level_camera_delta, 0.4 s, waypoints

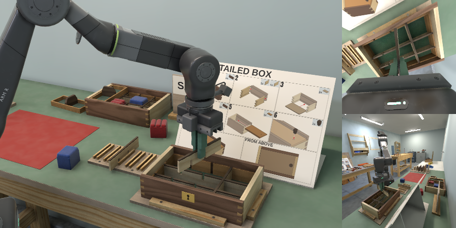R 59 536 924, 0 100 0, 70 0 -72, 5. Base. Camera 1504, -1 42 91, 100 2 0

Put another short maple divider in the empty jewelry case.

R502518498500494500495 B500500500
